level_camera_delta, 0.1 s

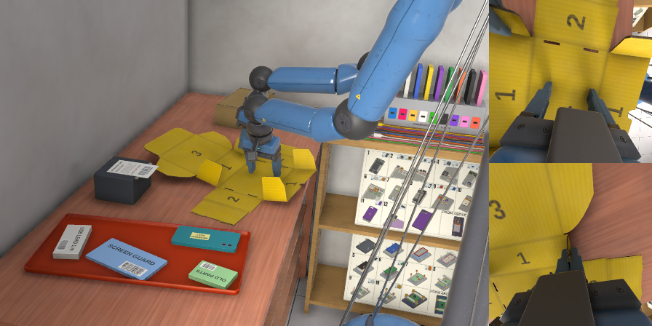R 29 682 1583, -19 98 10, 46 0 89, 6. L 89 706 1452, 14 95 28, 89 0 -46, 70. Base. Camera 725, 2 43 90, 100 -4 0

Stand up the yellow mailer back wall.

R508499498509501516494 L500515497499501500501 B500500500
